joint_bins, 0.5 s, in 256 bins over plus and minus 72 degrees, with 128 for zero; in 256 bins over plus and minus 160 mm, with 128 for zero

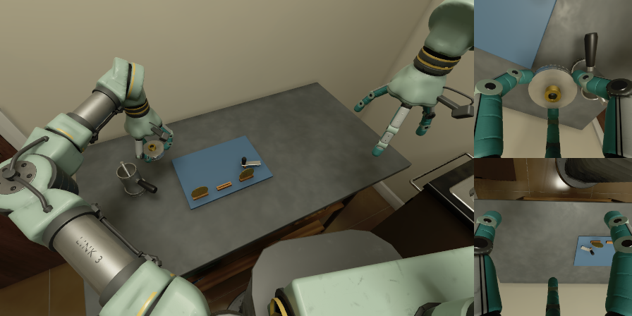R joints 116 43 -78 113 -113 139 126, 384 -199 333, -1 0 -100, 22 98 0, 142, tips 0 -82 147, 71 41 147, -71 41 147. L joints 98 51 -93 81 -124 115 153, 553 368 156, 1 0 -100, -95 32 -1, 60, tips 0 37 146, 32 -19 146, -35 -20 146. Torso joints 393. Base. Camera 63 215 697, 61 -13 -78, -17 -99 4

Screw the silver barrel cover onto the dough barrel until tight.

128 128 128 128 128 128 128 255 128 128 128 128 128 128 128 128 128 131 140 126 125 125 131 127 81 128 128 128 129 127 129 128 128 128 128 128 128 128
